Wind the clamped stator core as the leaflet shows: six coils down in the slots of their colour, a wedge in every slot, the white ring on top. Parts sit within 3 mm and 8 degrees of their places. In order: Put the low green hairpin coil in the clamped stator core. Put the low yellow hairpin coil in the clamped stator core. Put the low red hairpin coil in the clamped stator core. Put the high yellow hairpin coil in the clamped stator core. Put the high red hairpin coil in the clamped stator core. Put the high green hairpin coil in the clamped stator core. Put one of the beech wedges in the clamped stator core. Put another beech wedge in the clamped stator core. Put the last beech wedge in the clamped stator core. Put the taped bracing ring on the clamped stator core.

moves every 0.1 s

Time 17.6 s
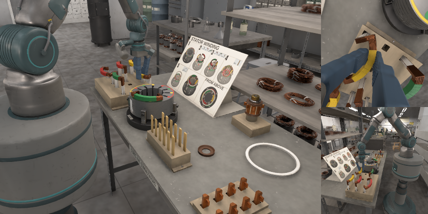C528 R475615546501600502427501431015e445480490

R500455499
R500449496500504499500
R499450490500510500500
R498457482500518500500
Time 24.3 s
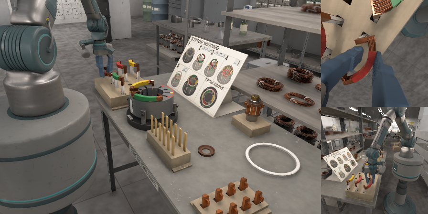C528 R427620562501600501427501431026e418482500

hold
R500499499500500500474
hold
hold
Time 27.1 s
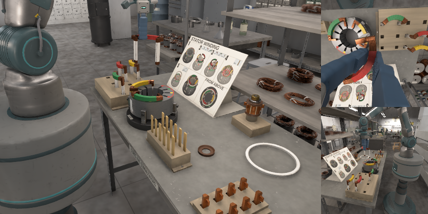C528 R483566527498600501493499600015e434457459

R539505477500544498500
R539507476499544499500
R539512476499544499500
R538518478499543499500
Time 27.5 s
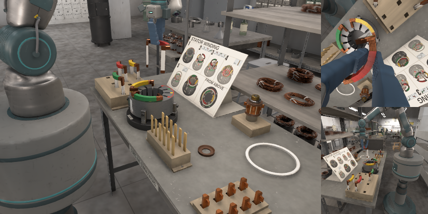C528 R500570517499600502557499582015e442459457

R532527481500538499500
R525534484499530499500
R514535489499518499500
R505529495499508499500
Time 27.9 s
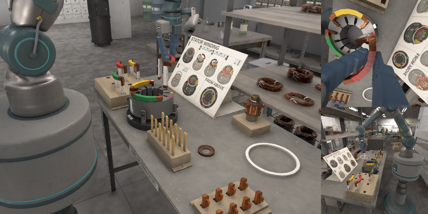C528 R512584510500600502587499549015e452464459

R500516499
hold
hold
hold
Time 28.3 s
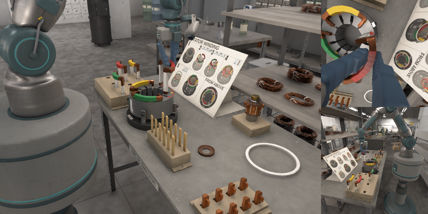C528 R512589510501600501588498547015e453465461

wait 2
R498498499
R498498500
R498498500
hold
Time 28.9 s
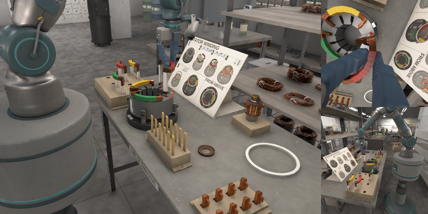C528 R512589510501600501588498548015e453465461

hold
R498501498499499500500
R498503498498498501500
R499503498498499501500
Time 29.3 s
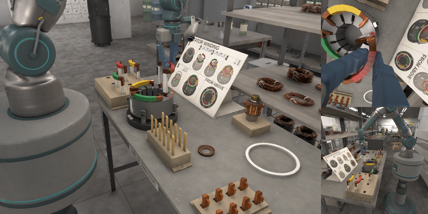C528 R512590510500600500587500549015e454466462

R499502499
R499503499
R498503499
hold
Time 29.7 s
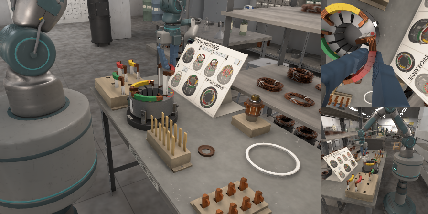C528 R512593510500600500587500549015e455467462

R499499500
hold
hold
R499508499
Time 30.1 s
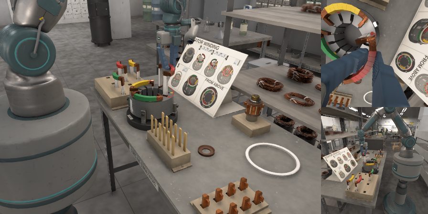C528 R512593510500600500587500549015e455467463

R499518499
R499525500
R499526500
R498526499
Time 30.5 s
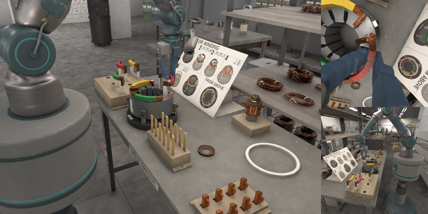C528 R512605510500600499587500549015e460472466

R498524499
R499518499
R499512499
R499505499
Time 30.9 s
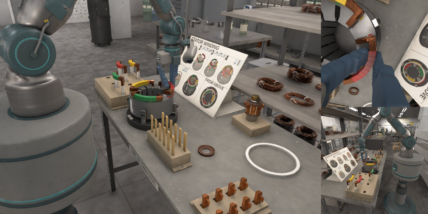C528 R512613510500600500587500549015e463476469

hold
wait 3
R500498500500500500514
R501497501500500500513
R501489501
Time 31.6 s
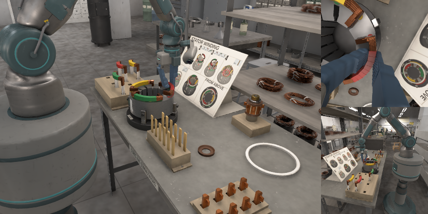C528 R512613510500600500587500549015e464477470

R501479501
R498467501
R496458504
R490456513500501500500
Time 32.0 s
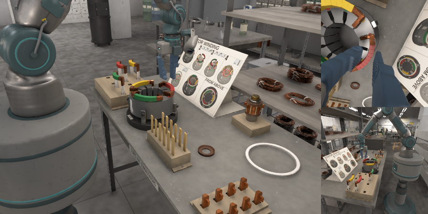C528 R512600511500600500587500549028e458470466

R484460523500502500500
R478469533499503500500
R474477539500504500500
R472484542500504500500
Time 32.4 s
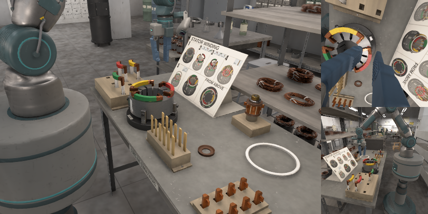C528 R504586525501600500589499545028e450467468

R472488542500504500500
R472493543501505500500
R471497543501505501500
R471499543501504501500
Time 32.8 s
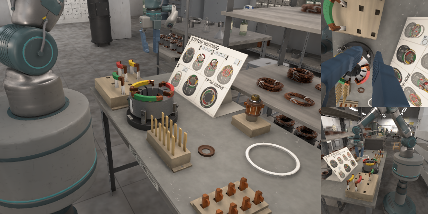C528 R492583544501600499592499538028e445470477

R471500543501504500500
R471502543501504500500
R471504543501504500500
R472506542501504500500
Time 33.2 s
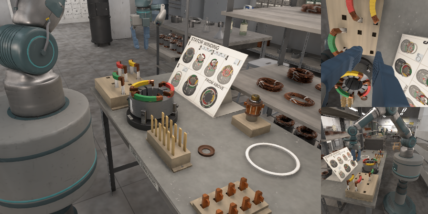C528 R479584564501600500595499533028e441476488

R473509542501504500500
R473514541501504500500
R474519539502504500500
R477526534502504500500
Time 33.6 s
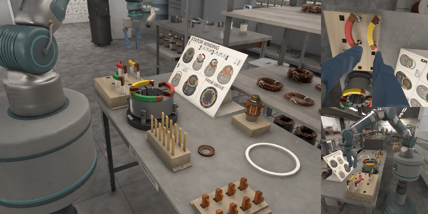C528 R468591582501600500596499527028e437487500

R481533529501503500500
R488538519501502500500
R494539508
R497533501
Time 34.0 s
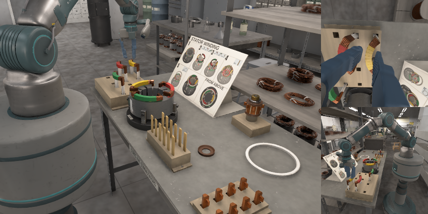C528 R462607592502600500597499523028e435500509

R498524498
R499512498
hold
hold
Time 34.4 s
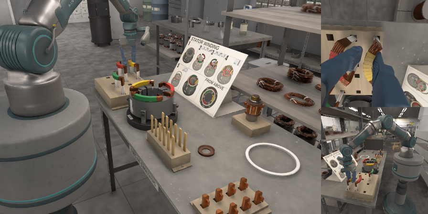C528 R461614592501600501597498523028e436503511

hold
hold
R501498498
hold
R501498498
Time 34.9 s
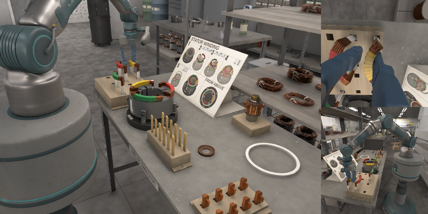C528 R462614592501600501597498523028e436503511

hold
hold
hold
hold
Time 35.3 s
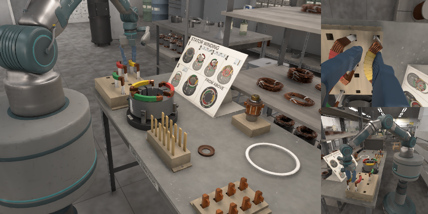C528 R462614592501600501597498523028e436503511

R500499498
R500500498
hold
hold
hold
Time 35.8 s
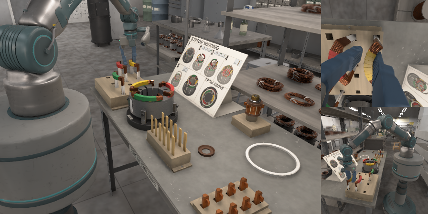C528 R462614591501600501597498523028e436503511

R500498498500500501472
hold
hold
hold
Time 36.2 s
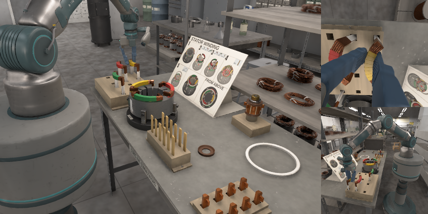C528 R462614591501600501597499523019e436503511

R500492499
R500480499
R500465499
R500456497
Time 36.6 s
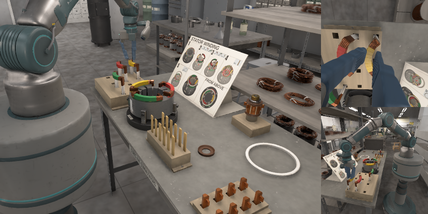C528 R462607592501600501597499523020e436499509

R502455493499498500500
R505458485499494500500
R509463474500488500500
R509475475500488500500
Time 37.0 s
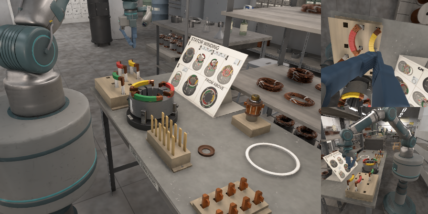C528 R464587584501600501594499535000e435487501

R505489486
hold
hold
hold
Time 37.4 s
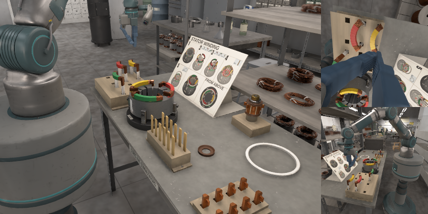C528 R465587583501600501593499537000e435485499

hold
R497507507500504500528
R495517516500509500500
R494531519500510500500
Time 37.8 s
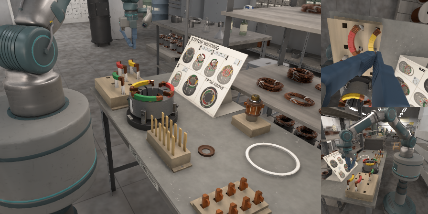C528 R463592587501600500596499529010e435489502

R495539516500508499500
R496541509501505500500
R498537502501502500500
R499529498
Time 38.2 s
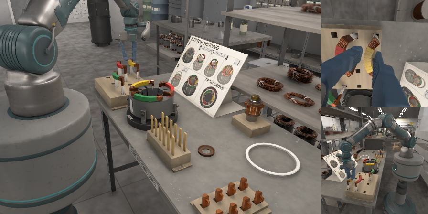C528 R462610591501600500597499523028e436501509

R498521498
R498511498
hold
hold
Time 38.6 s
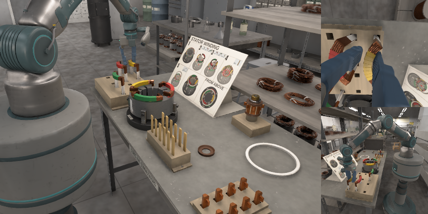C528 R462614591501600500597499523028e436503511

hold
R500499499500500500472
hold
hold
hold
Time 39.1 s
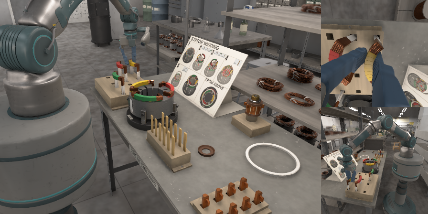C528 R462614591501600500597499523019e436503511

R501496498
R501485498
R501472499
R500459499
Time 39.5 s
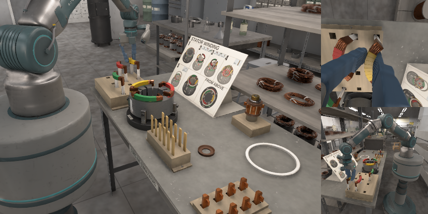C528 R462609591501600500597499523019e436501510

R501453497
R503453490501496499500
R507458480500490500500
R511463468500485500500
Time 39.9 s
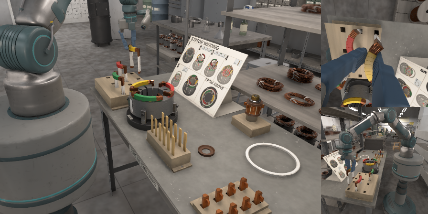C528 R463591587501600501595498530018e435489502

R515468460499481500500
R516473455499478500500
R516477453499477500500
R516480452499477500500
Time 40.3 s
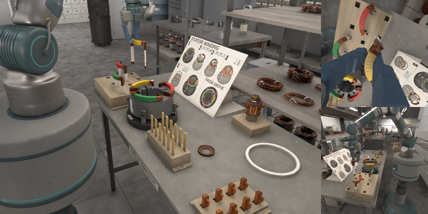C528 R469580569501600501581498559018e435474488

R517482451499477500500
R517483451499476500500
R517484451499476500500
R517486450499476500500
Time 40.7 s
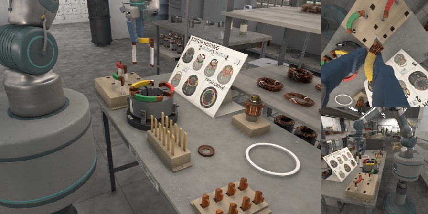C528 R476573548501600501555498583018e435464473

R518487450499476500500
R518487451500476500500
R517488451500476500500
R517490450499475499500
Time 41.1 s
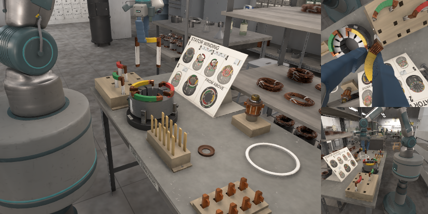C528 R484569527500600502521498598018e434457459

R518492450499475499500
R518495450499476499500
R517498450499476500500
R517504450499476500500
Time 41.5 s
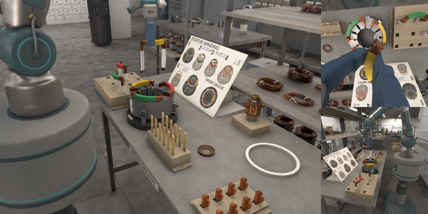C528 R491567505500600502484498599018e433453447

R517511453500477499500
R514520460500480499500
R510527470499485499500
R505530483499491500500
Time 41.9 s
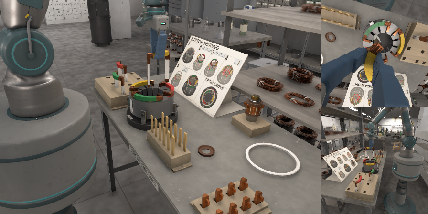C528 R497576488500600502456498590018e436453443

R502527493
R500515498
R498503499500500499500
hold
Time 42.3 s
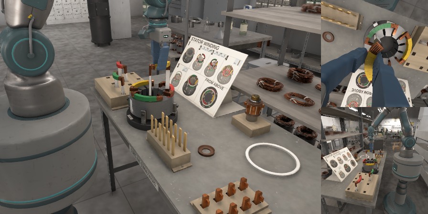C528 R498584486500600502453499588018e440454445

hold
hold
R500498500
R499498501
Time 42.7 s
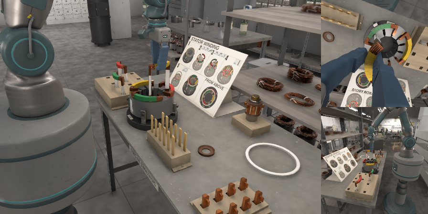C528 R498584486500600502453499588018e440454445

hold
hold
R499498500
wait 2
R499501499
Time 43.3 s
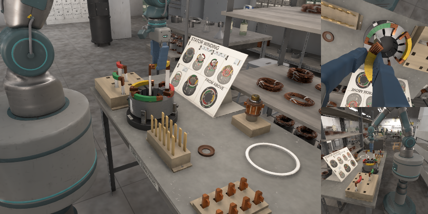C528 R498584487500600502453499588018e440455446

R500503499501500499500
R500503499
R499502499500501499500
R499503499
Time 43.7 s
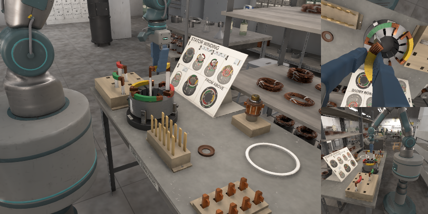C528 R498586486501600502453499588018e441455446

R499503500
R499501500
hold
hold
hold
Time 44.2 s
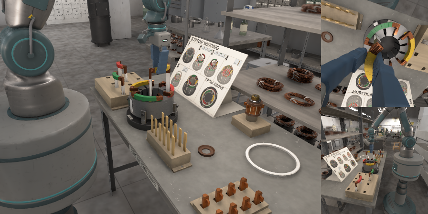C528 R498587486502600502453499589018e442455447

hold
hold
R498497499
hold
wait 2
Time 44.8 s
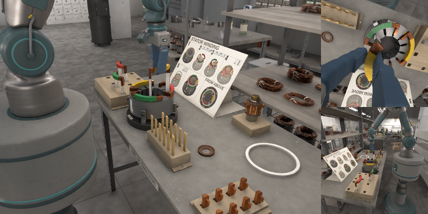C528 R498587486502600502453499588018e441455447

R499509500
R499520500
R499526500
R499527499
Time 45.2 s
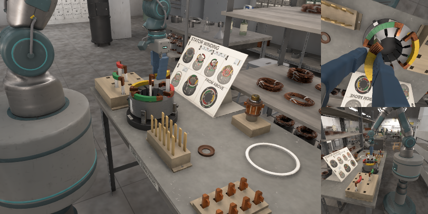C528 R498595486502600502454499589018e446458450

R498528499
R499526500
R499519500
R499512499
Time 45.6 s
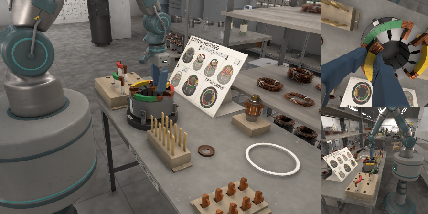C528 R498607486501600502454499589018e454463455

R499505499
hold
hold
R498498501500500500514
R497497502500500500509
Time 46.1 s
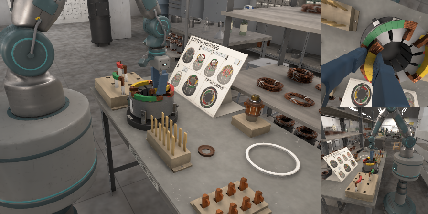C528 R498609486502600502454499589018e455464456

R497490502
R497481503500499500500
R495470506500496500500
R491462512500492500500
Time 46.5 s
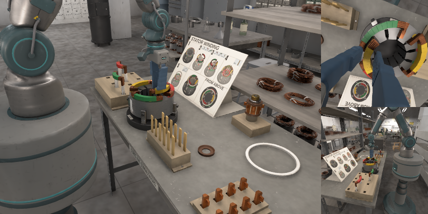C528 R497601488502600502451499587028e449460453

R485463523500486500500
R479469532500480501500
R475477538500476501500
R473483541500474501500
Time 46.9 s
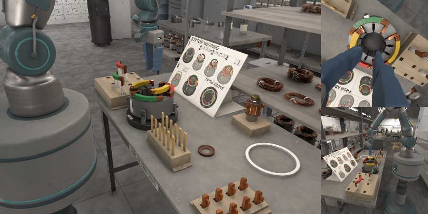C528 R489588501501600502429500571028e439456453

R471489543500473501500
R471493544500472501500
R471496544500472500500
R471497544500472500500
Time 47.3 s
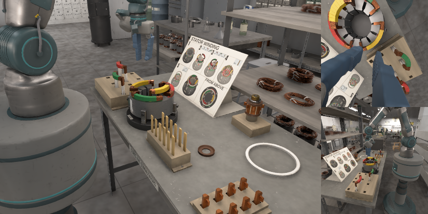C528 R477584520501600501407501536028e435458461

R471499543500472501500
R471501543501472501500
R472504544501472501500
R472505544500473501500
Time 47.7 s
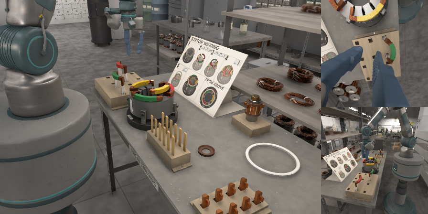C528 R465585540500600501400500495028e432462471

R472508543500473501500
R472510542501473500500
R473514541501473500500
R474519539501475501500
